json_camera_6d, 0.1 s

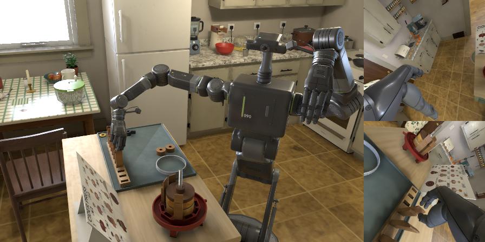R -313 129 1576, -27 89 36, 36 44 -82, 18, tips 15 30 125, 24 63 125, 6 63 125, -10 40 66, -21 39 60. L 377 -31 966, -3 89 46, 40 -42 82, 96, tips 15 12 123, 21 -106 124, 4 -106 125, -13 -107 122, -28 -104 102. Base. Camera 999, 3 -89 -46
{"right": {"position": [-0.313, 0.129, 1.576], "rotation": [0.893, 0.091, 0.441, 0.361, 0.441, -0.822], "gripper": 0.018, "thumb": [0.015, 0.030, 0.125], "index": [0.024, 0.063, 0.125], "middle": [0.006, 0.063, 0.125], "ring": [-0.010, 0.040, 0.066], "little": [-0.021, 0.039, 0.060]}, "left": {"position": [0.377, -0.031, 0.966], "rotation": [-0.916, -0.208, 0.344, 0.401, -0.415, 0.816], "gripper": 0.096, "thumb": [0.015, 0.012, 0.123], "index": [0.021, -0.106, 0.124], "middle": [0.004, -0.106, 0.125], "ring": [-0.013, -0.107, 0.122], "little": [-0.028, -0.104, 0.102]}, "base": [0.000, 0.000, 0.000]}

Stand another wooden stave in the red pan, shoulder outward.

{"right": {"position": [-0.313, 0.147, 1.585], "rotation": [0.893, 0.091, 0.441, 0.361, 0.441, -0.822], "gripper": 0.010, "thumb": [0.015, 0.035, 0.125], "index": [0.024, 0.059, 0.125], "middle": [0.006, 0.058, 0.125], "ring": [-0.010, 0.040, 0.066], "little": [-0.021, 0.039, 0.060]}, "left": {"position": [0.377, -0.031, 0.966], "rotation": [-0.915, -0.209, 0.344, 0.402, -0.416, 0.816], "gripper": 0.096, "thumb": [0.015, 0.012, 0.123], "index": [0.021, -0.106, 0.124], "middle": [0.004, -0.106, 0.125], "ring": [-0.013, -0.107, 0.122], "little": [-0.028, -0.104, 0.102]}, "base": [0.000, 0.000, 0.000]}
